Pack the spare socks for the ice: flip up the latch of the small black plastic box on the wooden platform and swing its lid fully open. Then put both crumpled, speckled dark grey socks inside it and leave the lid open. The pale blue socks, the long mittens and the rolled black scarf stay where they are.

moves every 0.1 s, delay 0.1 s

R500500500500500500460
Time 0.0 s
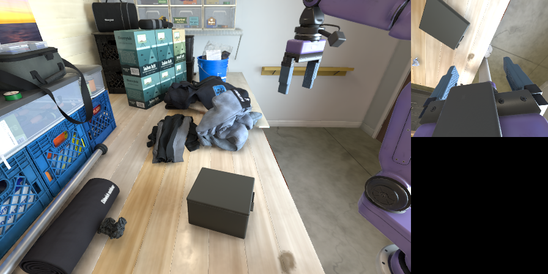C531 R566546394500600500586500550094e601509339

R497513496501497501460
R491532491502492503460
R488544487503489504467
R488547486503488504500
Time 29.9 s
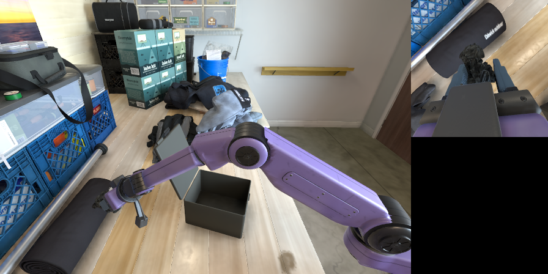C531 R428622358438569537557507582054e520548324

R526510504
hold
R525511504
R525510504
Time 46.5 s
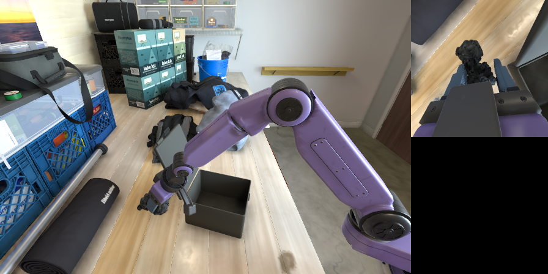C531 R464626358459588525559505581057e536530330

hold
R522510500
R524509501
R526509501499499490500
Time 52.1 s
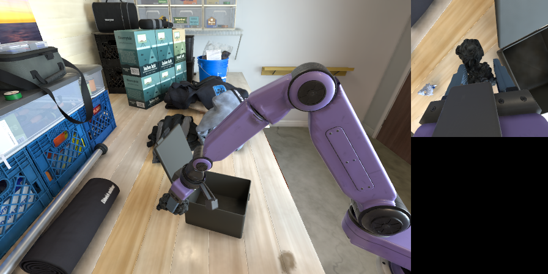C531 R479625357464591520557505582055e544524332

hold
hold
hold
R523508500
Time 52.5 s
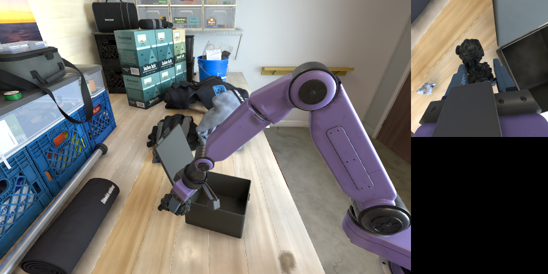C531 R480626357465592519557505582054e545524332

hold
R521508499500499490504
hold
R519507500
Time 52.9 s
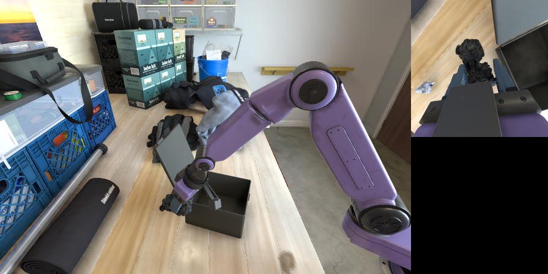C531 R481626357466592519557504582054e545524332

hold
hold
R517507500500499491500
hold
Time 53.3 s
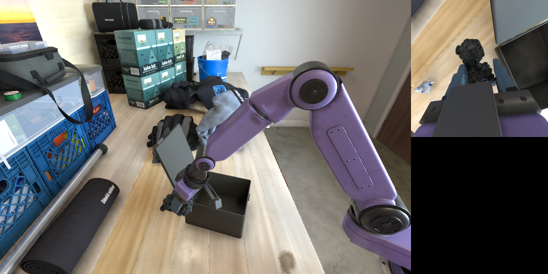C531 R482626358466592519557504582054e545524332

R517507500500499491492
R521507500
R524506500
R527506499
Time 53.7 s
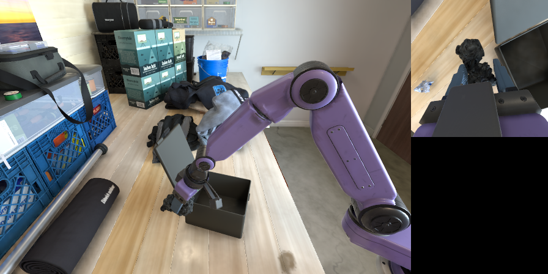C531 R482626358466592519556504582054e546524332

R528506499
R528508500
R528509501
R527509499
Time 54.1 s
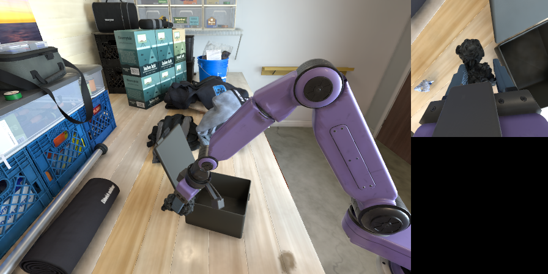C531 R483625357465592519556504583054e547523332

R528508500
R528507501
R528509500
R527509500
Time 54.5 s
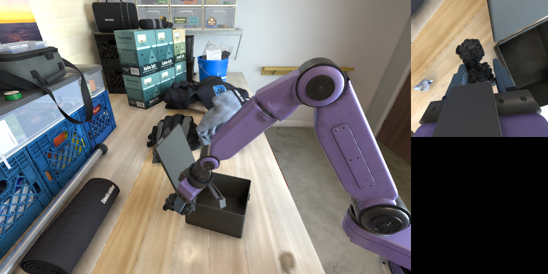C531 R484625357465592519556504583054e547523332

R527507500
R527507499
R527508499
R528508500
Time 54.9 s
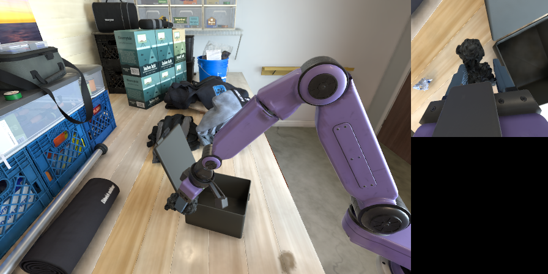C531 R485624357465592519556504583054e548522332

R527508500
R527509500499500489500
R527507500
R527507499
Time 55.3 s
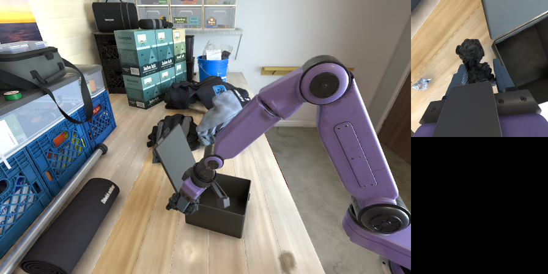C531 R486624358466592519556504582054e549521332

R528508500
R527508501
R528508499
R527507501
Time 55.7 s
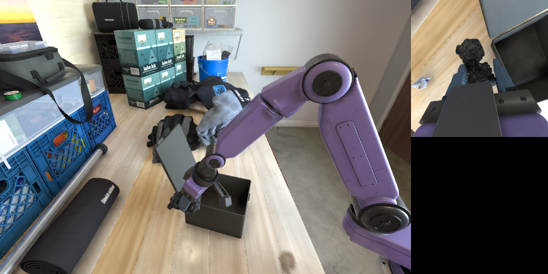C531 R488624358466592519556504582054e550521332

R528508500
R527508500
R528508500
R527508500
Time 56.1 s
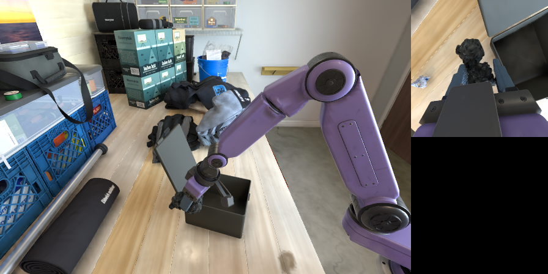C531 R489624358466592519556504582054e551520332

R528508501499500489500
R527508500
R528508499
R528507500
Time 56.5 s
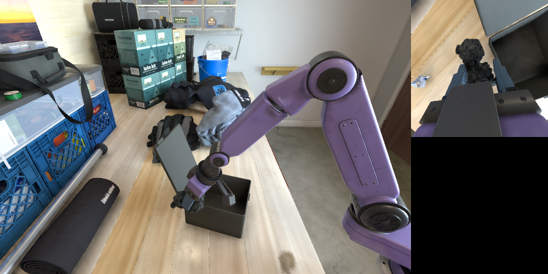C531 R490624358466592518557504582054e552520333

R528508500
R528508501
R528508500
R527508500
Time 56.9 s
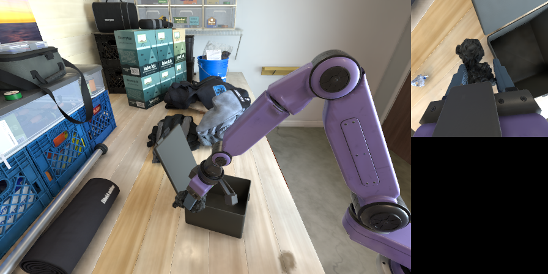C531 R492623359466592519556504582054e553520333

R527507502
R528507501
R528508500
R528507502
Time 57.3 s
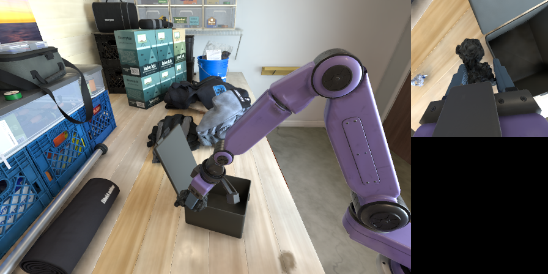C531 R493623360466592519557504582054e554519333

R528508500
R529508501
R528508501
R528508500
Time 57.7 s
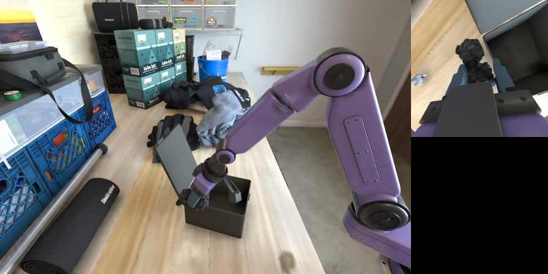C531 R494623361466592519556504582054e555519334

R528507501
R528508501498500489500
R528508502
R528508502
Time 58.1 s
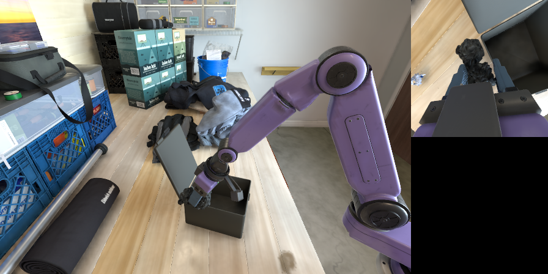C531 R495622361466592518557505582054e556518335

R528508501499499489500
hold
R526507499
hold
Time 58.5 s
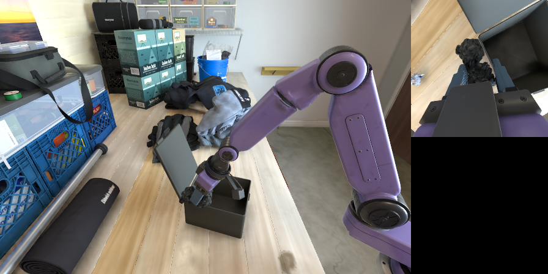C531 R497622362466592518557504582054e557518335

hold
hold
hold
hold
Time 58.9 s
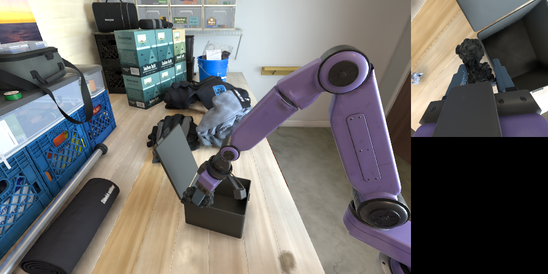C531 R498623362467593518557504582054e557518335

hold
hold
hold
hold
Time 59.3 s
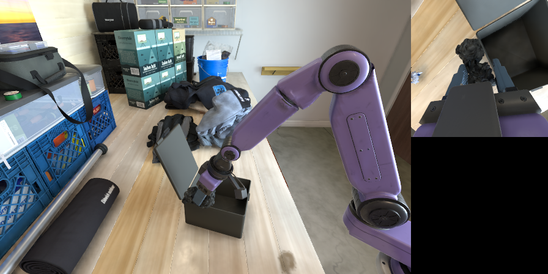C531 R498623362467593517557504582053e557518335

hold
R518507500
R521507503
R523507505
R525507506499500489500
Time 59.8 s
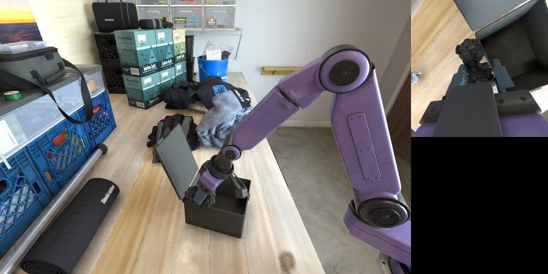C531 R499623364467593518556504582053e558518336

R525507507
R526507509
R527507509
R527508509
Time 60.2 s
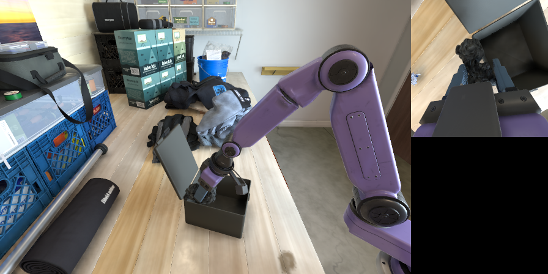C531 R499622366467593518557504582054e559518338

R527508508
R527508508
R526508508
R526509508498499489500
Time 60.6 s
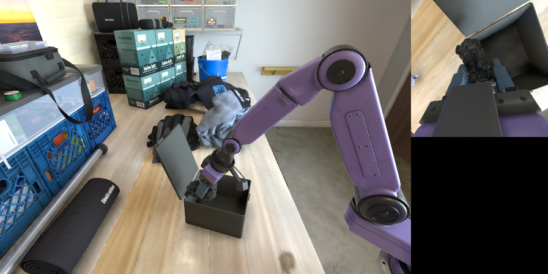C531 R500622369467593518557504582054e559519340

R527508509
R527508510499500489500
R527509509
R527509509
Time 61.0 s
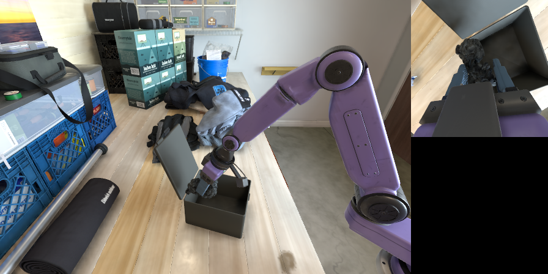C531 R501622373467593517557505582053e560519342

R527509509
R527508508498499488500
R527508509
R528508510
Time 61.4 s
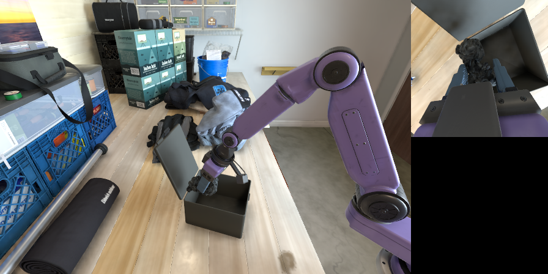C531 R501622376468593516556505582053e560520344

R527508509
R527509508
R527509509
R527508508
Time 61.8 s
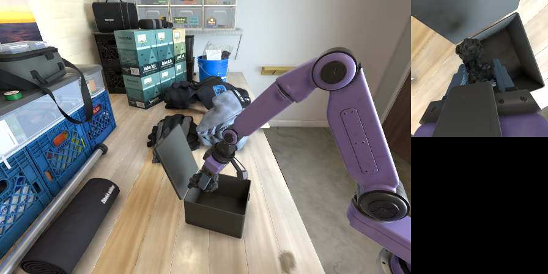C531 R502622379468593517556504582053e561520346

R526508508
R526509509499500488500
R526508508
R527508508
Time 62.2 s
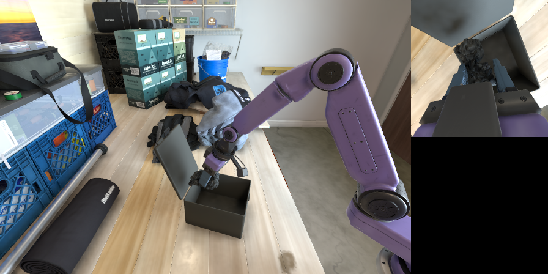C531 R503622382469594517557504582053e561521347

R527508508498499489500
R527508507498499488500
R527509509
R528509511
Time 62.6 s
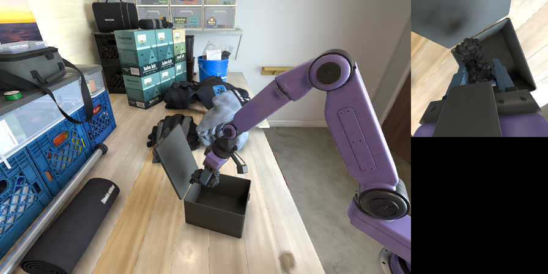C531 R503622385469594516556505582053e561522349

R528509510
hold
hold
hold
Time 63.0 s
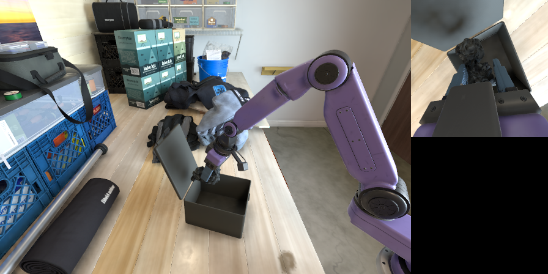C531 R504623388469594516557504582053e562522351

hold
hold
R521507498
hold
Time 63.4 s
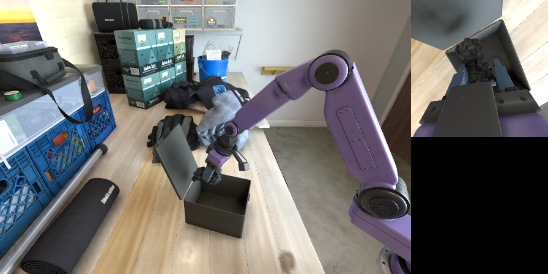C531 R505623388470594516557504582053e562522351

hold
hold
hold
hold
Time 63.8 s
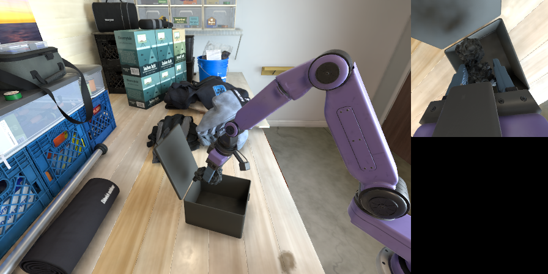C531 R506623388471594516557504582053e562522351

R516509499
R515511499
R514514499
R513516499
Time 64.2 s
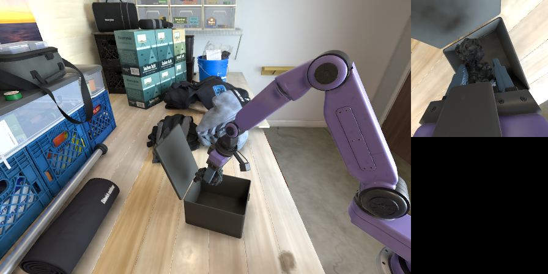C531 R506625388471594515556504582053e561523352

R513518499
R512520499499500491500
R511522498
R510523498
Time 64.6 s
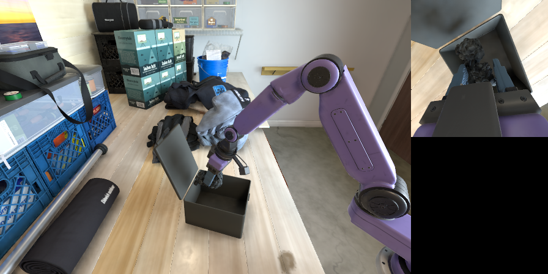C531 R506630388472595515557504582053e559525353

R510523498
R510524499
R510524499500500491500
R510524499
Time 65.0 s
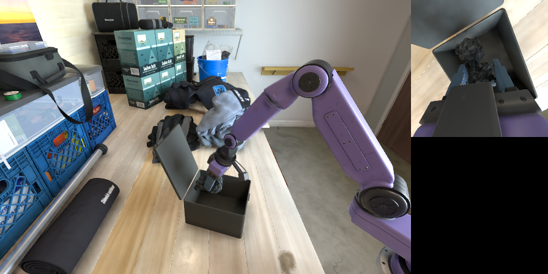C531 R506636388473595515556504582053e556529356

R509524498
R509524498499500492500
R509524498
R509524498
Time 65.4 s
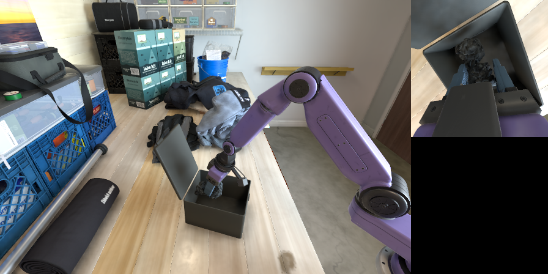C531 R507642388474595514556503583053e553532358

R509524498
R509524498
R509524498
R508525498
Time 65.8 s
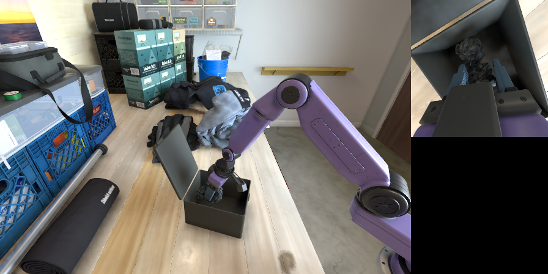C531 R507649388474595515555502584052e550537360

R508525498
R508524498
R508523498498503493500
R508521498
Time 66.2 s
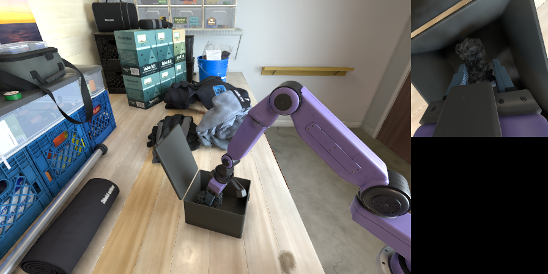C531 R507655388475596515554501584052e548542362

R508519498
R508517498
R507515497
R506512492
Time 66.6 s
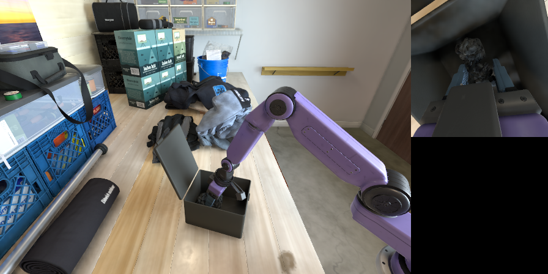C531 R507660391475596515554501584053e547545364

R506509489
hold
hold
hold
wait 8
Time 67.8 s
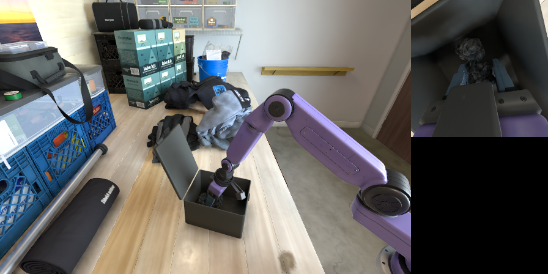C531 R508661392476596515555501584053e547546365

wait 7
R501505480
R498504476497502494531
hold
R498503481
hold
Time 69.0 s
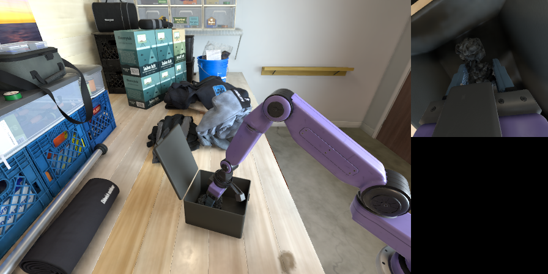C531 R507661389477596514555501583053e546546364

hold
hold
R503501500
R502489500
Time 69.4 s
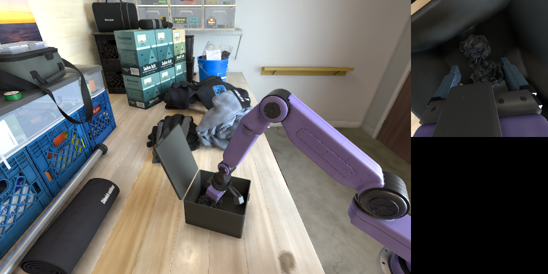C531 R506661386480597513556501583084e543545361

R502475501
R501462501
R501455500
R502452499
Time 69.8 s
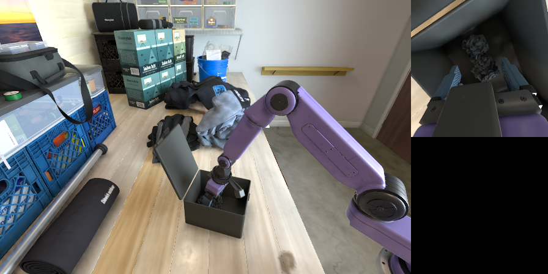C531 R507648386481597513556500583084e549534357

R503451499500500500510
R508451498
R512452497
R515453495
